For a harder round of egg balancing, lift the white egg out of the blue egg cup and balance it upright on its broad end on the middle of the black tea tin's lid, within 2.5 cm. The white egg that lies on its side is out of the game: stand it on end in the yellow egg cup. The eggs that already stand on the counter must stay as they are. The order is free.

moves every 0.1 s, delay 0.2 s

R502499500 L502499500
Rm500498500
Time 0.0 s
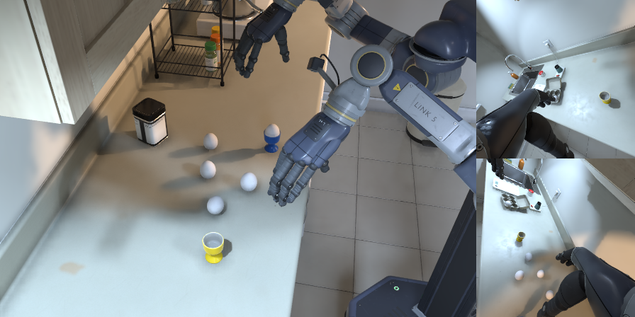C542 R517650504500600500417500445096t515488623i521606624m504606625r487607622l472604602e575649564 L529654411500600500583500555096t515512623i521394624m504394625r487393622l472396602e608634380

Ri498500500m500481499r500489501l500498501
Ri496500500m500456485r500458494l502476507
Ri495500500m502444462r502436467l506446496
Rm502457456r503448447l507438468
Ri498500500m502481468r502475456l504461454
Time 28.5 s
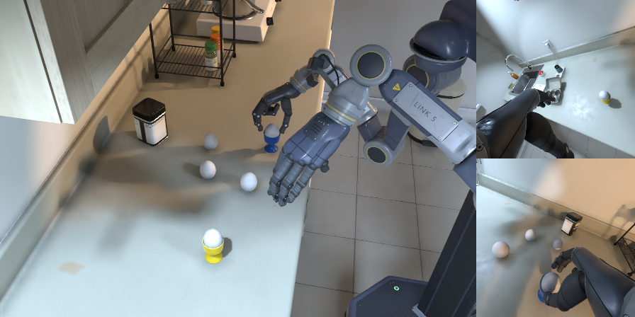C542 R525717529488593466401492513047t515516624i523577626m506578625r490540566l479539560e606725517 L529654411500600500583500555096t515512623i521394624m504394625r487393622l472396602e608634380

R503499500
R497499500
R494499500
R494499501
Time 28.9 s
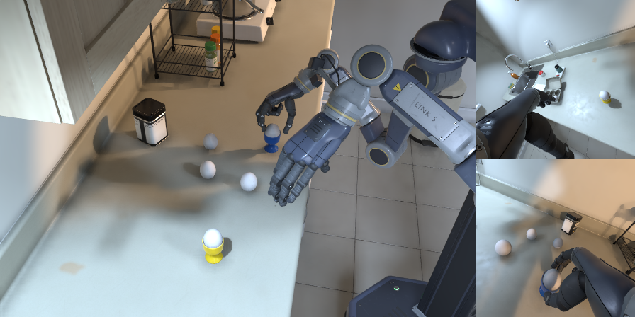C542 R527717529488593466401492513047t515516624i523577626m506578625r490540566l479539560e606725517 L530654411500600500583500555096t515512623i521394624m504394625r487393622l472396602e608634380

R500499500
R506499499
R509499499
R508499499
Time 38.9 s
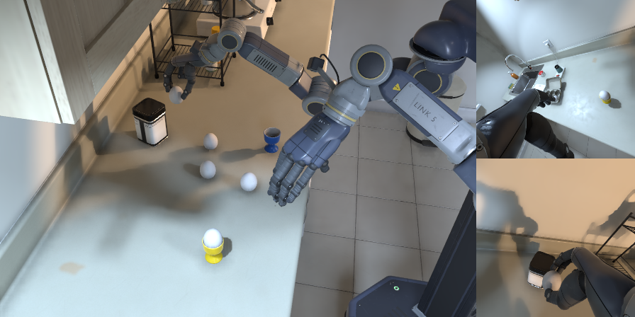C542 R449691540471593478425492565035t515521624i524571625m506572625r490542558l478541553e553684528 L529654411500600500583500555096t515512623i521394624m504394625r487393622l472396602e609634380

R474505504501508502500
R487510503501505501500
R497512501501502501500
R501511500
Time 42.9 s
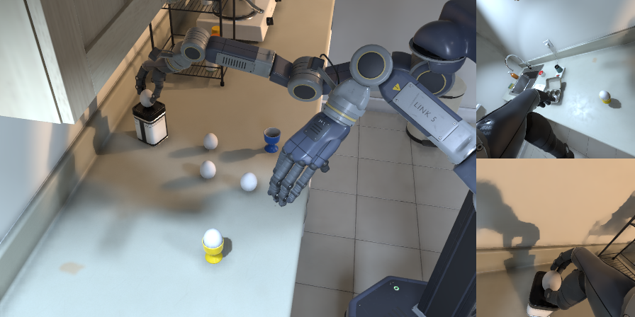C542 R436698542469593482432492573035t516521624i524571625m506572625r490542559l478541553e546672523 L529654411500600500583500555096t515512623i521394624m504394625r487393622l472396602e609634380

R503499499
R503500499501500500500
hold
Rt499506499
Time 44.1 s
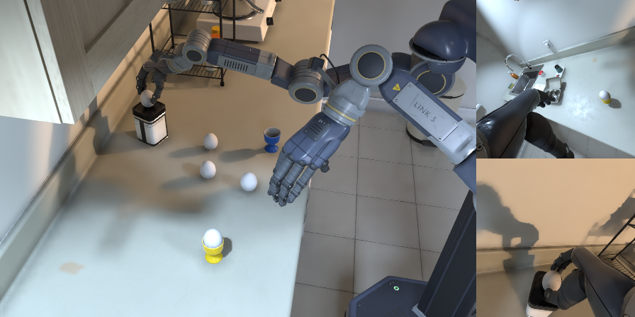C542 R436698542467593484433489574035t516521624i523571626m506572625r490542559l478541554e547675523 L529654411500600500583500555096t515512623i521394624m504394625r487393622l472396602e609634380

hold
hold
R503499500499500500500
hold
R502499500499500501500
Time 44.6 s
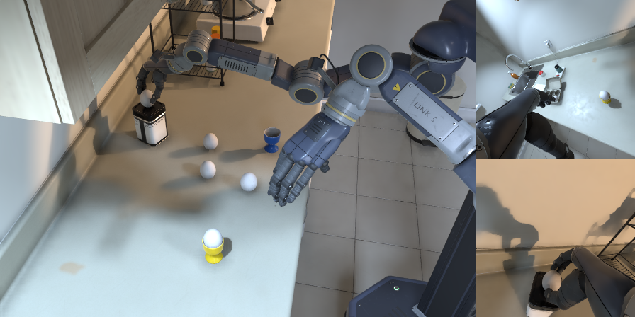C542 R436698542467593483433489574035t516521624i523571626m506572625r490542559l478541554e547675523 L529654411500600500583500555096t515512623i521394624m504394625r487393622l472396602e609634380

hold
hold
Rt500504499i500497499m500498499
Rt500501500i500499500m500499500
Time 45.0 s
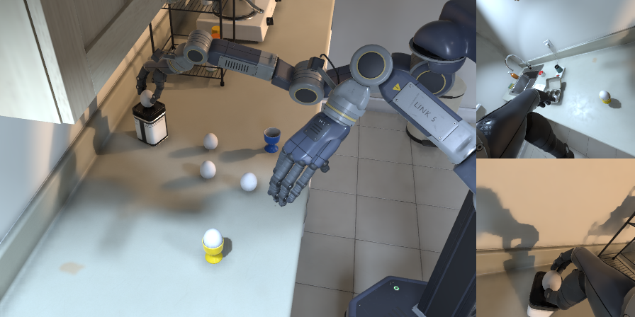C542 R436698542466592482433489574035t516521624i523571626m506572625r490542559l478541554e548675523 L529654411500600500583500555096t515512623i521394624m504394625r487393622l472396602e609634380

Rt500499500i500501500m500501500
Rt500499500i500502500m500502500
hold
hold
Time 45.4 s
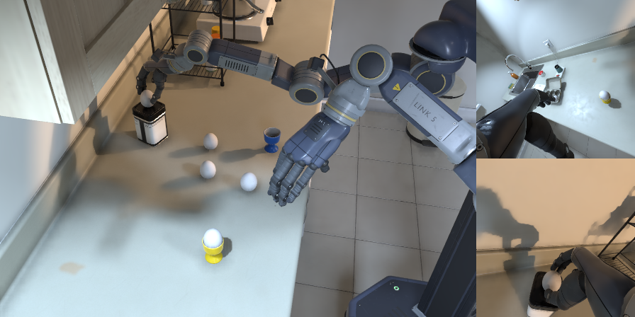C542 R436698542466592482433489574037t515520624i524572626m506573625r490542559l478541554e548675523 L529654411500600500583500555096t515512623i521394624m504394625r487393622l472396602e609634380

hold
Rm500499500
hold
hold
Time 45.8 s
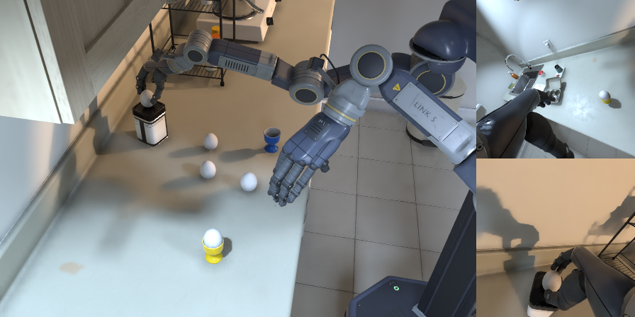C542 R436698542466592482433489574039t515519624i524573625m506574625r490542559l478541554e548675523 L529654411500600500583500555096t515512623i521394624m504394625r487393622l472396602e609634380

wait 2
Rt500498500i500502500m500502500
hold
Rm500502500
Ri500502500r500500502l500499502
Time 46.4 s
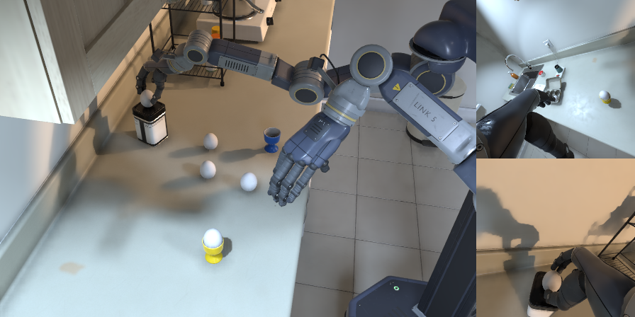C542 R436698542466592482433489574041t515518624i524574625m506574625r490542559l478541554e548675523 L529654411500600500583500555096t515512623i521394624m504394625r487393622l472396602e609634380

Rm500501500l501499504
hold
Rr500500502l501499504
Rr500500502l500500502
Rl500500502
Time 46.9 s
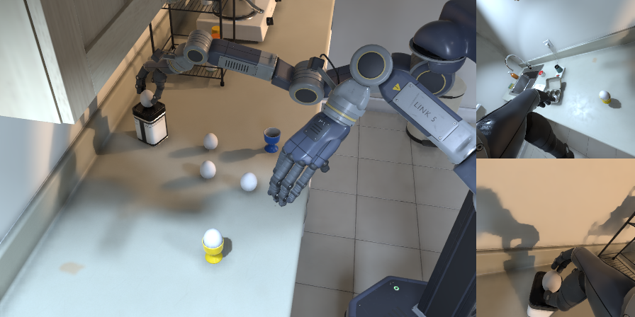C542 R436698542466592482433489574043t515518624i524576625m506576625r490542561l479539558e548675523 L529654411500600500583500555096t515512623i521394624m504394625r487393622l472396602e609634380

Rr500500502
hold
Rt500491500i500509500m500509500
Rm500510500r500499501
Ri500508500
hold
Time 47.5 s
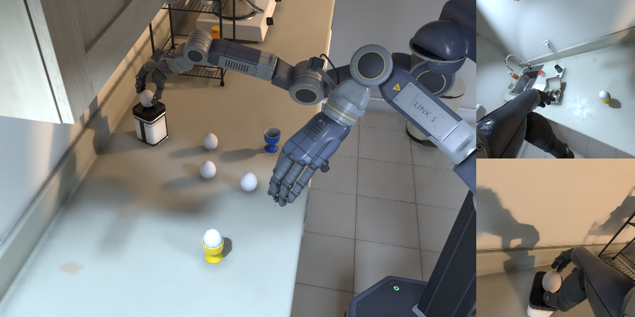C542 R436698542466592482433489574059t515510624i524584626m506584625r490542565l478539560e548675523 L529654411500600500583500555096t515512623i521394624m504394625r487393622l472396602e609634380

Rr500499501
Rt500499500
R502498500
R502496500
R502493500
R503489499
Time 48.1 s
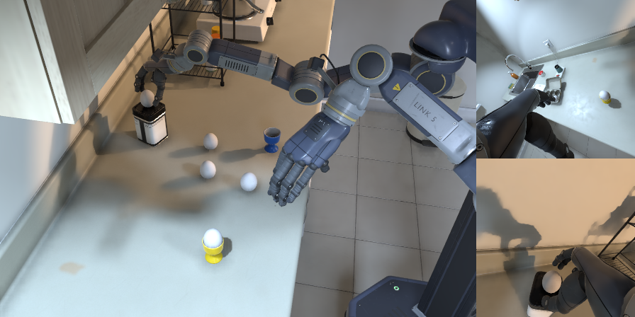C542 R436698542466592482433489574062t515508624i524585626m506586625r490540566l479539560e548675524 L529654411500600500583500555096t515512623i521394624m504394625r487393622l472396602e609634380

R503485499
R502480500
R506477499
R513477496e501498507
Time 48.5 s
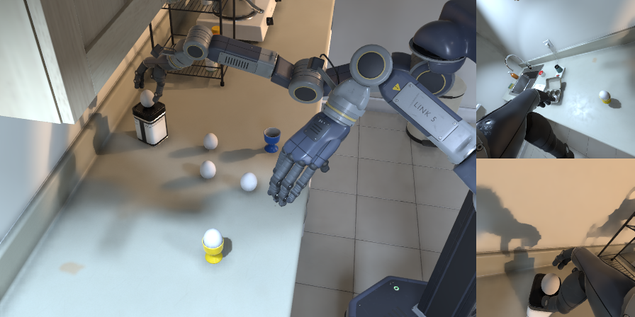C542 R436693542466592482433489574062t515508624i524585626m506586625r490540566l479539560e547672524 L529654411500600500583500555096t515512623i521394624m504394625r487393622l472396602e609634380

R521479495e506508510
R531483493e508519507
R536487491
R536490492
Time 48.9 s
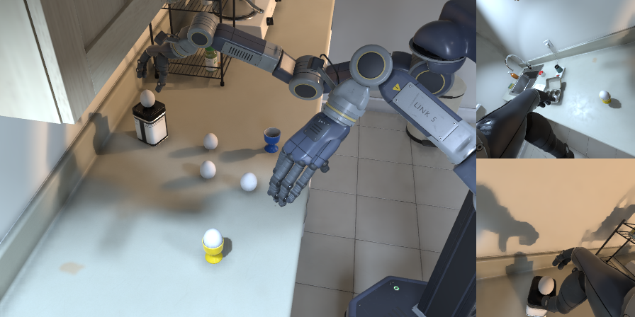C542 R442684540466592483433489574063t515508624i524585626m506586625r490540566l479539560e550677527 L529654411500600500583500555096t515512623i521394624m504394625r487393622l472396602e609634380

R530492493
R522495495
R514497497
hold
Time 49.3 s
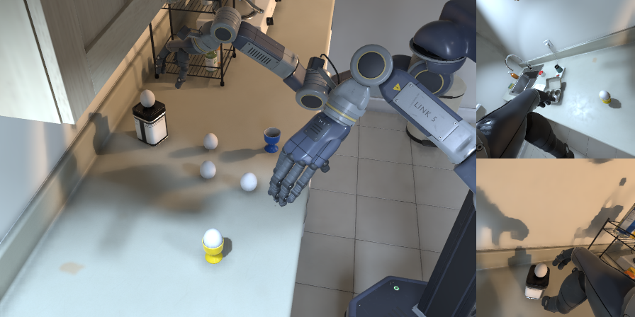C542 R456680537465592483434489574063t515508624i524585626m506586625r490540566l479539560e554685529 L530654411500600500583500555096t515512623i521394624m504394625r487393622l472396602e608634380

hold
hold
hold
hold
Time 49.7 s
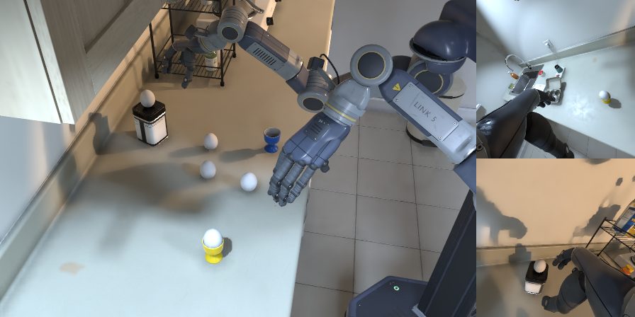C542 R458680537466592482433489574063t515508624i524585626m506586625r490540566l479539560e554686529 L529654411500600500583500555096t515512623i521394624m504394625r487393622l472396602e608634380

hold
R501498499
hold
hold
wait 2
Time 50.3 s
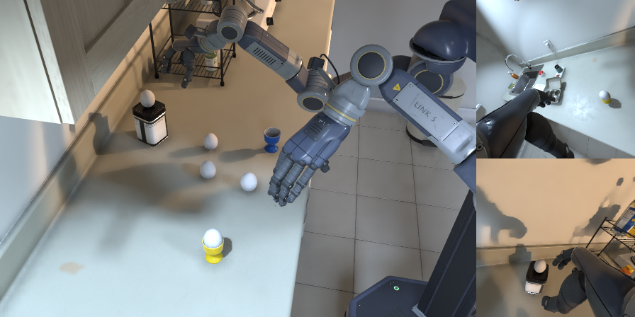C542 R458679537466592482433489574063t515508624i524585626m506586625r490540566l479539560e554685529 L529654411500600500583500555096t515512623i521394624m504394625r487393622l472396602e608634380

hold
hold
hold
hold
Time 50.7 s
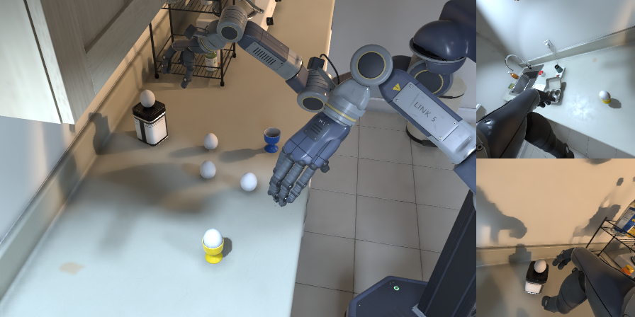C542 R458679537466592482433489574063t515508624i524585626m506586625r490540566l479539560e554685529 L529654411500600500583500555096t515512623i521394624m504394625r487393622l472396602e608634380

hold
hold
hold
hold
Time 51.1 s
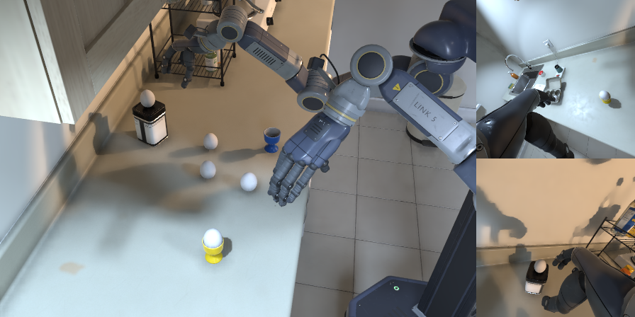C542 R458679537466592482433489574063t515508624i524585626m506586625r490540566l479539560e554685529 L529654411500600500583500555096t515512623i521394624m504394625r487393622l472396602e608634380

done
